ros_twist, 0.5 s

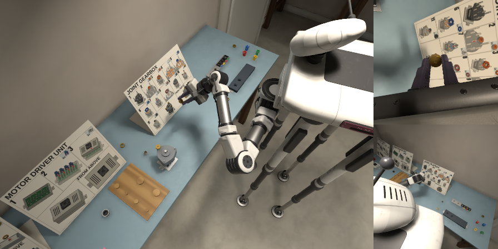R 643 127 1064, 68 21 -70, 73 -20 65, 22. Base. Camera 371 776 1968, 19 -49 -85, -94 -35 -1

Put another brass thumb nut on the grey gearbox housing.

twist: {linear: {x: -0.010, y: 0.237, z: -0.023}, angular: {x: -0.72, y: 0.19, z: 0.98}}
gripper: {position: 0.012}
cmd_vel: {linear: {x: 0.000, y: 0.000}, angular: {z: 0.000}}
